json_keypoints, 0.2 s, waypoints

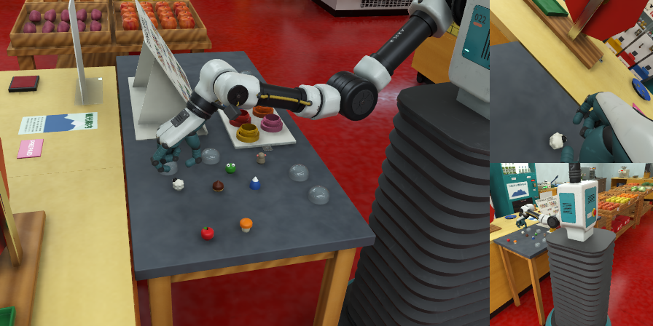R 677 -156 871, 1 0 -100, 99 13 1, 21, tips 16 22 107, 17 72 108, 6 44 74, -10 41 66, -22 39 60. Base. Camera 865 702 1463, -32 -78 -55, -94 34 5
{"arm": {"points": [675.7, -155.9, 991.3, 656.3, -158.8, 871.2, 696.8, -153.3, 871.5], "thumb": [16.5, 21.8, 106.8], "index": [16.8, 71.6, 107.9], "middle": [6.2, 43.6, 73.9], "ring": [-9.8, 40.7, 66.2], "little": [-21.7, 38.7, 59.5]}, "base": [0.0, 0.0, 0.000]}

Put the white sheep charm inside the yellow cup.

{"arm": {"points": [676.4, -156.8, 988.9, 656.7, -159.1, 868.8, 697.5, -154.5, 869.1], "thumb": [16.0, 21.3, 106.9], "index": [16.9, 71.5, 107.9], "middle": [6.2, 43.5, 73.1], "ring": [-9.8, 41.0, 65.6], "little": [-21.5, 38.6, 59.5]}, "base": [0.1, 0.0, 0.000]}
